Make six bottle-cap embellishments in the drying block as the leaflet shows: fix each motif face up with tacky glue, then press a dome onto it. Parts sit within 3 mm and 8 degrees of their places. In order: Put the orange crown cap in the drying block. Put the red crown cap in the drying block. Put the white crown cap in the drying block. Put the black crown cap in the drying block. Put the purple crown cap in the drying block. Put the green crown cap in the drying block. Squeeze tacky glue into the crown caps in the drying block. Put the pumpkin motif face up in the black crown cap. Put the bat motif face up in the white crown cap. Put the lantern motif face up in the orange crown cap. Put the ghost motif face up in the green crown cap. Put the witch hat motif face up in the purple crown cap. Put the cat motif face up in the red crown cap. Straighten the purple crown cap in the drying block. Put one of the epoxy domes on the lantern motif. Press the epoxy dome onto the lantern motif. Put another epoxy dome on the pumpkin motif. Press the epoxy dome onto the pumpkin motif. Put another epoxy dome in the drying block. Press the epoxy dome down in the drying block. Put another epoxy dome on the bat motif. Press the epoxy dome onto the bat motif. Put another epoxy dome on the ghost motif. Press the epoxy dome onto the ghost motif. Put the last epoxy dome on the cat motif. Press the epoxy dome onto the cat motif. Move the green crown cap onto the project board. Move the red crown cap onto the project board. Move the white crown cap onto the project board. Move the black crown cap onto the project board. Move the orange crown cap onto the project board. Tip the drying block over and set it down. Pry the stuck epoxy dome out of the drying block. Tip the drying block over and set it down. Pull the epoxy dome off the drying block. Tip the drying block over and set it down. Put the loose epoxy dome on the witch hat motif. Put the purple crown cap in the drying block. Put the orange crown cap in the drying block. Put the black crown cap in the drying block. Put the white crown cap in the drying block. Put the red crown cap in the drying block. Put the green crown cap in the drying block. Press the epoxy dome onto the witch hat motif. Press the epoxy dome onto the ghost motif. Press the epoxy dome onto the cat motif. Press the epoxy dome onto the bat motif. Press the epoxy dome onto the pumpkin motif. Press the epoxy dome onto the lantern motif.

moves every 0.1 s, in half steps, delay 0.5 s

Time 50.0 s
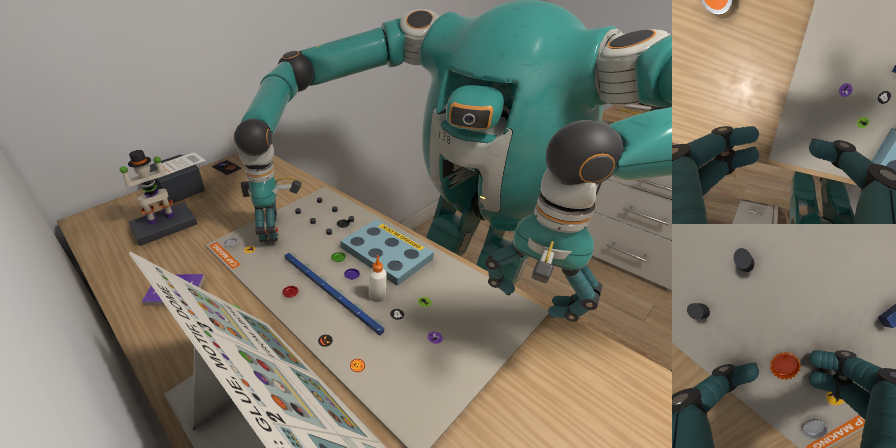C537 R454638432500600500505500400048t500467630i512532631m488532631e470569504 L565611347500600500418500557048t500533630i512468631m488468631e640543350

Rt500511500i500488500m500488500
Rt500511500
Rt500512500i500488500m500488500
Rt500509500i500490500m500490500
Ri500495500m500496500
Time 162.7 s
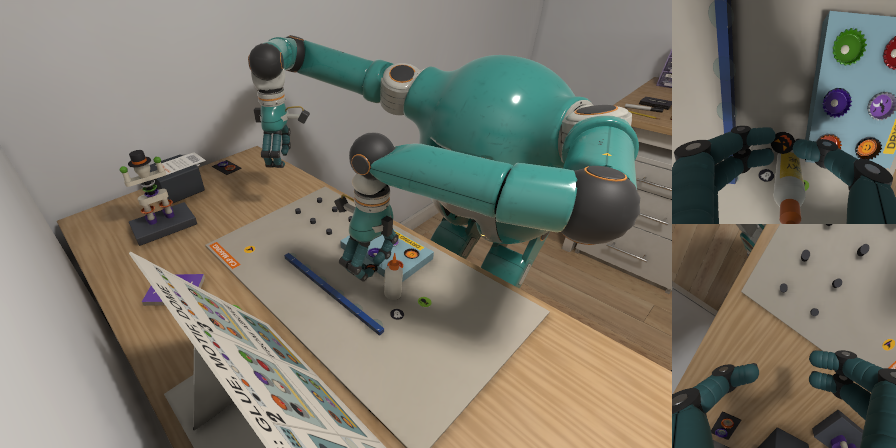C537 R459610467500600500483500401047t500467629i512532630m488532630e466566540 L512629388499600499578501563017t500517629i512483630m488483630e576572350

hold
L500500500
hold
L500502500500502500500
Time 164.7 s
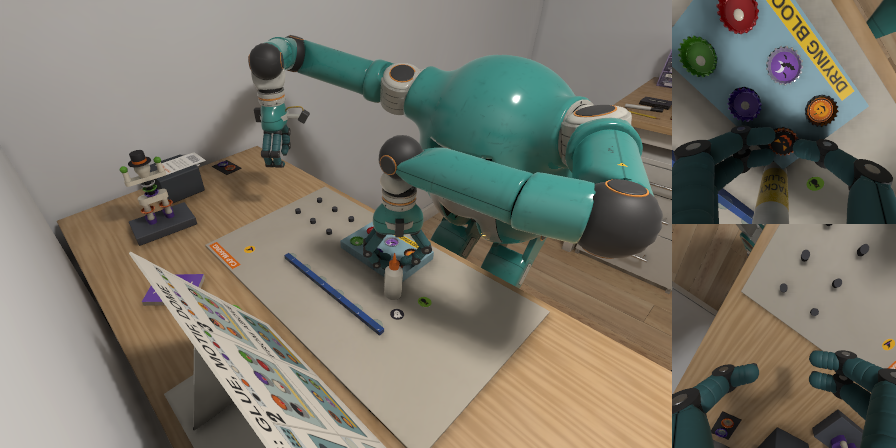C537 R459610467500600500483500401047t500467629i512532630m488532630e466566540 L522633394500600500600500496017t500517629i512483631m488483630e581575347

hold
L500498500
L500492500
L500484500
L499484499
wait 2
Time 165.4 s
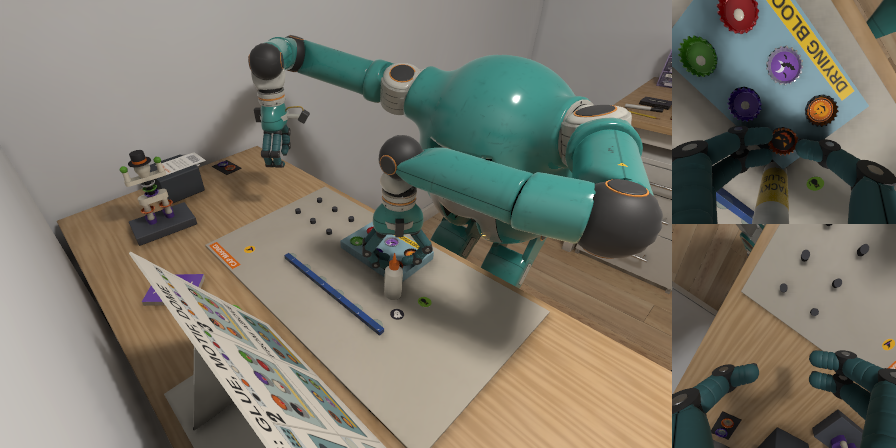C537 R459610467500600500483500401047t500467629i512532630m488532630e466566540 L522633394500600500600500496022t500520629i512481631m488481630e581575347

hold
L484494496500486500500t500499500i500501500
L462488491500468500500t500498500m500501500
L430490484499442499500t500499500m500500501
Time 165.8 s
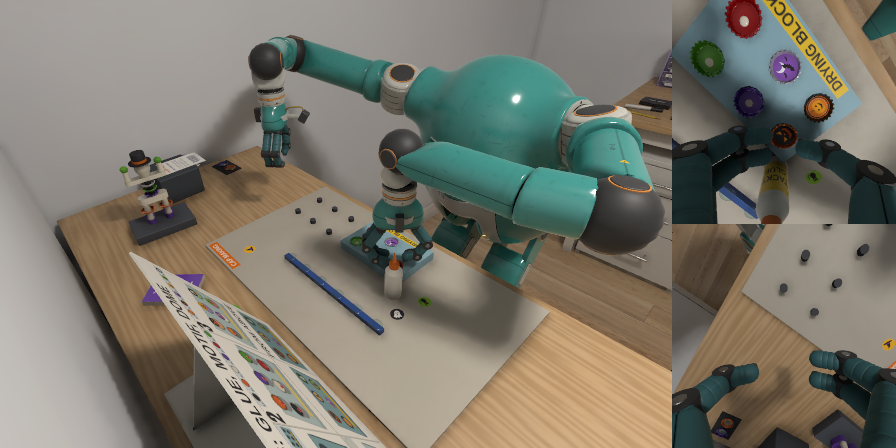C537 R459610467500600500483500401047t500467629i512532630m488532630e466566540 L522630394500600500600500496022t500520629i512481631m488481630e581574347

L407498476499418499500t500499500m500501500
L406500472499406501500i500501500
L417500469499402501500t500499499e452494534
L438500467499400501500t500500499
L462500464499398501500t500499500i500501500m500501500
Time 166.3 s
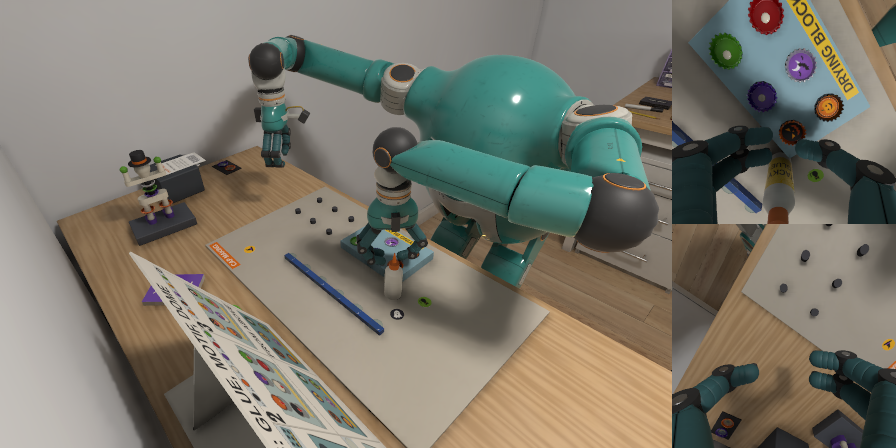C537 R460610467500600500483500401047t500467629i512532630m488532630e466566540 L518629393500600501600500508021t500519629i512482630m488481630e579573348

L492500462499398501500
L517500461499400501500t500499500
L548504460499400501500t500499500i500501500m500502500
L569510458500400500500m500501500
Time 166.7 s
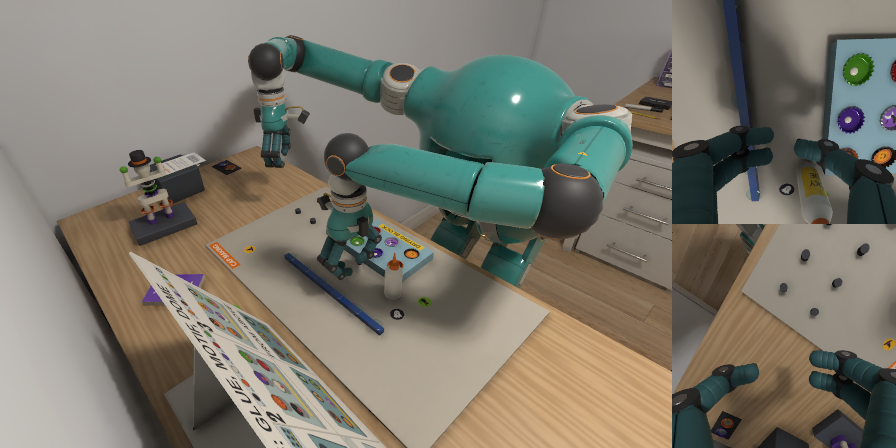C537 R459610467500600500483500401047t500467629i512532630m488532630e466566540 L498628386501600501566499575019t500518629i512482630m488482630e565573357

L586518458500402500500e585492453
L592524460500408500500
L574520471500432500500t500499500i500501500m500501500
L549512483501456499500
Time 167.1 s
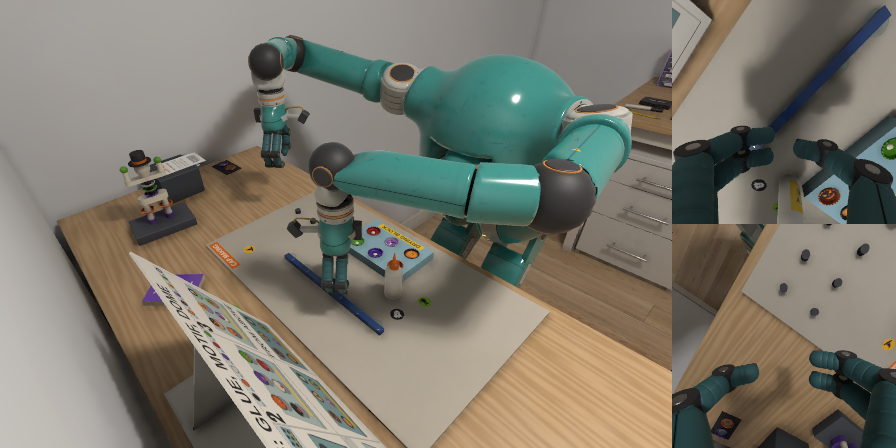C537 R459610467500600500483500401047t500467629i512532630m488532630e466566540 L498629378500600500495500600017t500517629i512483630m488483630e571572353

L524508492500478497500
hold
hold
hold
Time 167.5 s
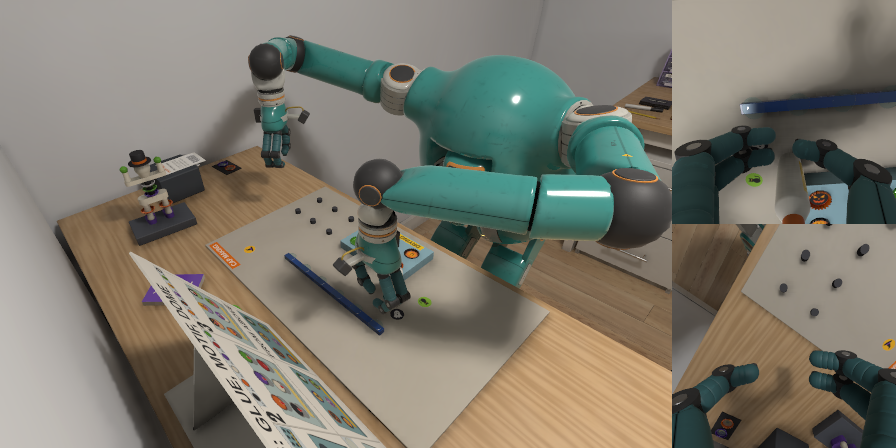C537 R460610467500600500483500401047t500467629i512532630m488532630e466566540 L516633369499600500432500573016t500517629i512484630m488484630e589571344

L499510499501500501500t500504500i500497500m500497500
L499522499
L499522499
L499516501
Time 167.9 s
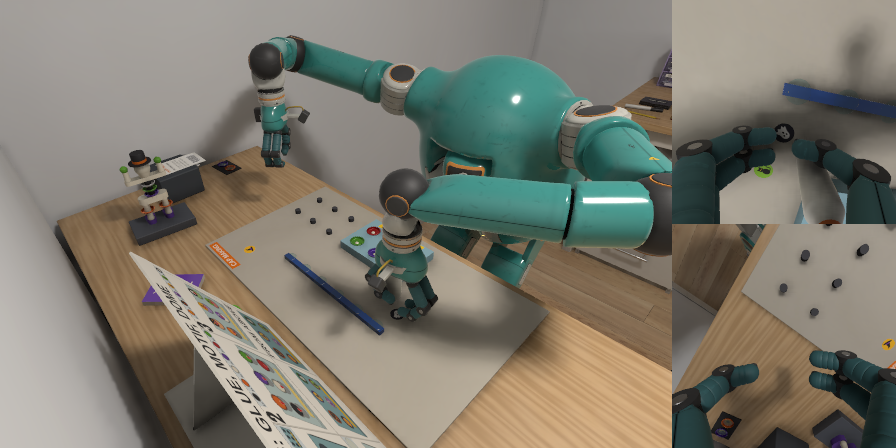C537 R459610467500600500483500401047t500467629i512532630m488532630e466566540 L520634367500600500422500563015t500516629i512485630m488484630e591571343

L499514501
L500516500
hold
L500510500t500500501
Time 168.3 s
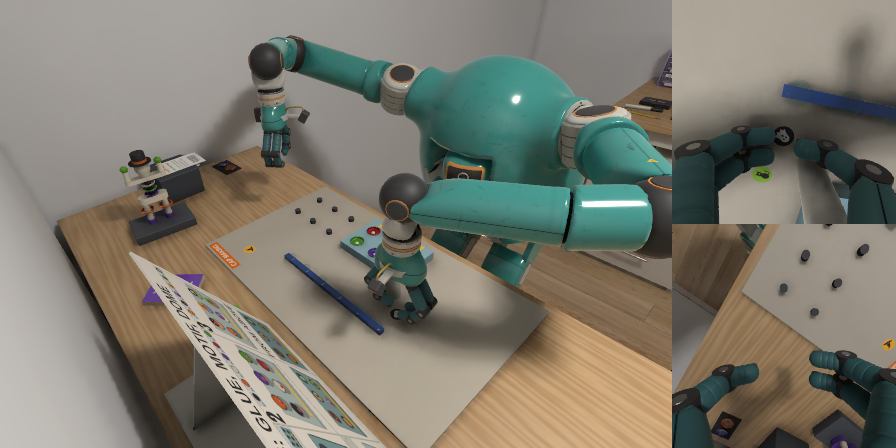C537 R459610467500600500483500401047t500467629i512532630m488532630e466566540 L520637367500600500422499563020t500519629i512482630m488482630e591573343

Li500499501m500499501
hold
Lt500496501i500503501m500503501
L501514499t500495501i500504501m500504501
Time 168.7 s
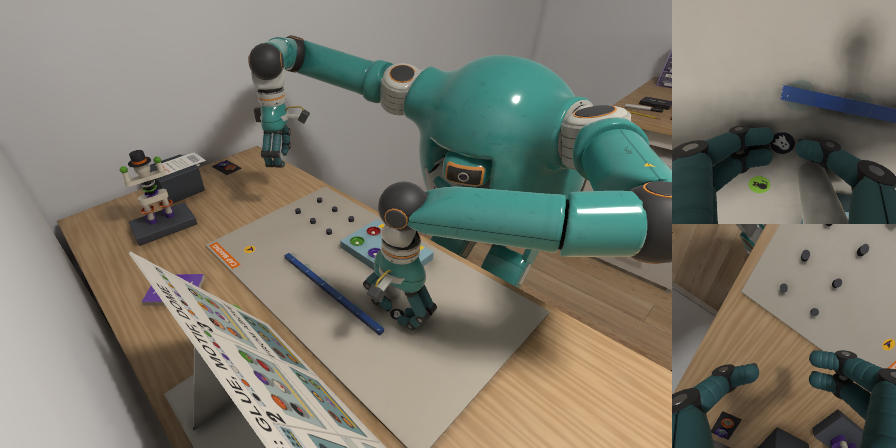C537 R460610467500600500483500401047t500467629i512532630m488532630e466566540 L520639367499600500422499563021t500520629i512482630m488482630e591574343

L501518499
L500520500t500501500i500500501m500500501
L501522501t500499499i500501500m500501500
Lt500498499i500502500m500502500
Li500502500
hold
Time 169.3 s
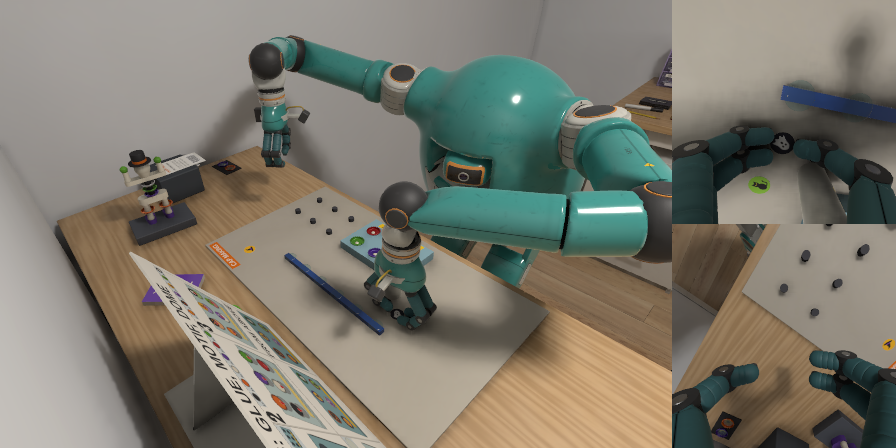C537 R460610467500600500483500401047t500467629i512532630m488532630e466566540 L520639367499600500422499563017t500517629i512483630m488483630e591574343

hold
L500506500t500499500i500501501
L500490500m500501501
L500474500
L496458502501498501500t500499500
L477454504500486500500
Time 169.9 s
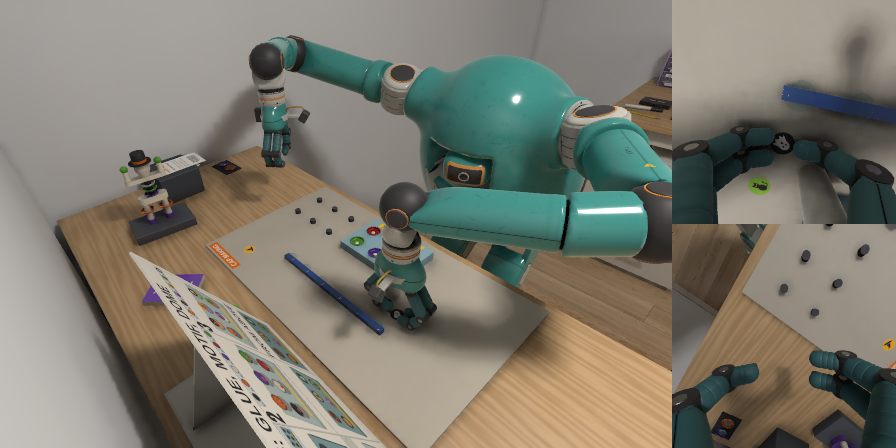C537 R460610467500600500483500401047t500467629i512532630m488532630e466566540 L520639367499600500422499563018t500517628i512483629m488483629e591574343

L451458509500468500500
L411474518501440499500e415482538
L382492529501416499500
L380500541499402499500
